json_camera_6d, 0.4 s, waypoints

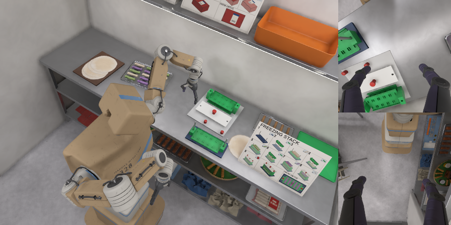R -40 370 1205, -9 62 78, 52 -63 57, 126, tips 0 -74 146, 0 74 147. L 138 -109 1698, -8 63 77, -56 -67 49, 112, tips 0 65 146, 0 -64 147. Base. Camera 1414, 9 -62 -78
{"right": {"position": [-0.040, 0.370, 1.205], "rotation": [-0.846, -0.462, 0.266, 0.525, -0.634, 0.569], "gripper": 0.126, "thumb": [0.000, -0.074, 0.146], "index": [0.000, 0.074, 0.147]}, "left": {"position": [0.138, -0.109, 1.698], "rotation": [-0.827, 0.391, -0.405, -0.557, -0.673, 0.487], "gripper": 0.112, "thumb": [0.000, 0.065, 0.146], "index": [0.000, -0.064, 0.147]}, "base": [0.000, 0.000, 0.000]}

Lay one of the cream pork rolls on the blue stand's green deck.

{"right": {"position": [-0.040, 0.370, 1.205], "rotation": [-0.846, -0.462, 0.266, 0.525, -0.634, 0.569], "gripper": 0.126, "thumb": [0.000, -0.074, 0.146], "index": [0.000, 0.074, 0.147]}, "left": {"position": [0.089, -0.188, 1.751], "rotation": [-0.508, 0.644, -0.571, -0.856, -0.447, 0.258], "gripper": 0.112, "thumb": [0.000, 0.065, 0.146], "index": [0.000, -0.064, 0.147]}, "base": [0.000, 0.000, 0.000]}
